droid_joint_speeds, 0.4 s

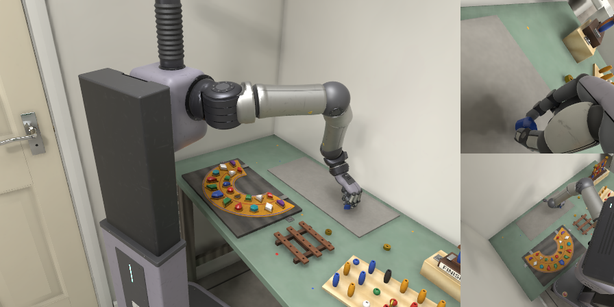R joints 98 46 27 83 78 63 -31, 442 -404 798, 0 0 -100, -23 -97 0, 4, tips 13 27 105, 13 52 105, 6 36 54, -8 34 49. Torso joints 831. Base. Camera -570 -684 1527, 69 54 -49, 62 -78 1

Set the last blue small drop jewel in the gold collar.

[0.04, -0.06, 0.23, 0.19, 0.68, 0.51, 0.91, 1.00, 0.000, 0.000, 0.000, 0.000, 0.000, 0.000, 0.000, 0.003, -0.001, 0.000, 0.001, -0.002, 0.000, 0.000, 0.000, 0.000]
